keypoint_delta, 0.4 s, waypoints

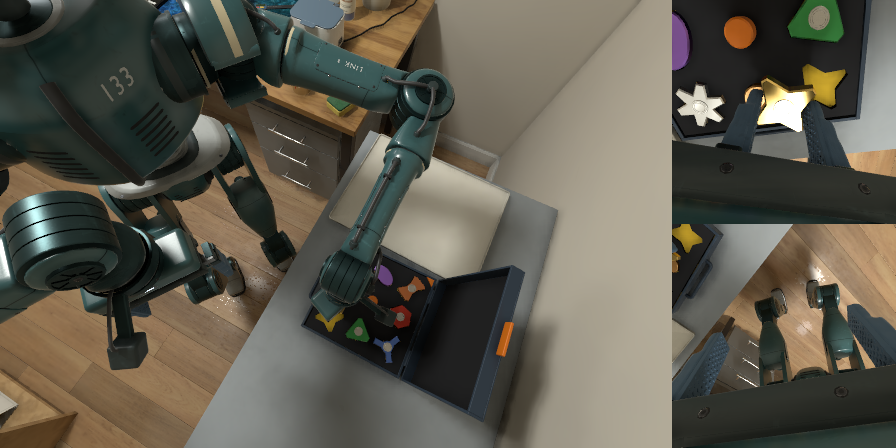R -206 438 77, 0 100 0, -88 0 -47, 110. L 19 648 93, 0 100 0, -75 0 -66, 39. Base. Camera 731, 1 93 37, 100 -1 0

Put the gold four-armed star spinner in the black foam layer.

R500500500 L475507469531499523470499474
